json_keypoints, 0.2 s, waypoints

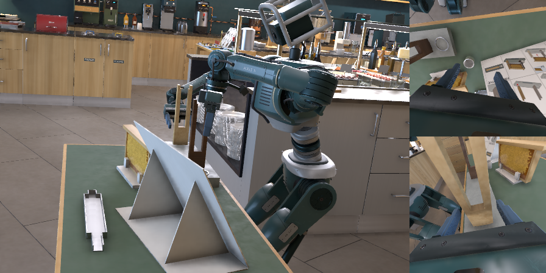R 411 -178 113, -15 92 -37, 99 16 0, 82. L 358 348 238, 9 -2 -100, 17 99 0, 78. Base. Camera 523 1796 598, -10 -96 -26, -99 8 9
{"right": {"points": [429.2, -287.4, 157.6, 360.9, -185.7, 113.0, 461.2, -169.3, 112.7]}, "left": {"points": [347.7, 349.5, 357.1, 366.5, 395.9, 237.5, 350.3, 299.3, 237.6]}, "base": [0.0, 0.0, 0.000]}

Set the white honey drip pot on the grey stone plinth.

{"right": {"points": [435.6, -317.7, 179.0, 368.3, -216.1, 132.9, 468.7, -200.4, 132.9]}, "left": {"points": [376.5, 340.0, 262.5, 429.0, 365.9, 147.3, 384.1, 281.1, 147.8]}, "base": [0.1, 0.1, 0.000]}
